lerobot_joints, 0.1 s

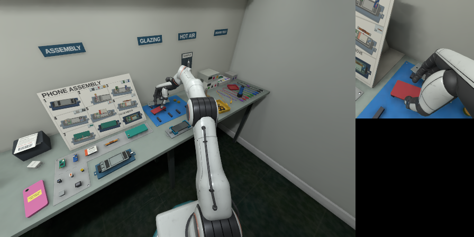R joints 11 46 52 19 82 -65, 797 45 60, -22 36 -91, 88 47 -2, 24, tips 21 35 176, 22 99 178, 9 62 105, -14 57 94, -30 56 84. Torso joints 329. Camera 24 132 580, 73 -22 -65, -29 -96 0
{"j1.pos": 10.7, "j2.pos": 46.0, "j3.pos": 52.3, "j4.pos": 18.8, "j5.pos": 82.3, "j6.pos": -64.9, "grip.pos": 18, "thumb_x.pos": 20.9, "thumb_y.pos": 34.5, "thumb_z.pos": 176.4, "index_x.pos": 21.7, "index_y.pos": 98.8, "index_z.pos": 178.2, "middle_x.pos": 9.2, "middle_y.pos": 61.7, "middle_z.pos": 105.0, "ring_x.pos": -14.1, "ring_y.pos": 57.4, "ring_z.pos": 94.0, "little_x.pos": -30.1, "little_y.pos": 55.8, "little_z.pos": 84.2, "t1.pos": 328.9}

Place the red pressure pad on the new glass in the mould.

{"j1.pos": 10.7, "j2.pos": 46.8, "j3.pos": 51.3, "j4.pos": 19.7, "j5.pos": 82.2, "j6.pos": -65.1, "grip.pos": 18, "thumb_x.pos": 21.1, "thumb_y.pos": 35.0, "thumb_z.pos": 176.4, "index_x.pos": 21.6, "index_y.pos": 98.8, "index_z.pos": 178.2, "middle_x.pos": 8.3, "middle_y.pos": 61.6, "middle_z.pos": 104.6, "ring_x.pos": -14.3, "ring_y.pos": 57.6, "ring_z.pos": 94.2, "little_x.pos": -29.6, "little_y.pos": 56.0, "little_z.pos": 83.5, "t1.pos": 329.0}
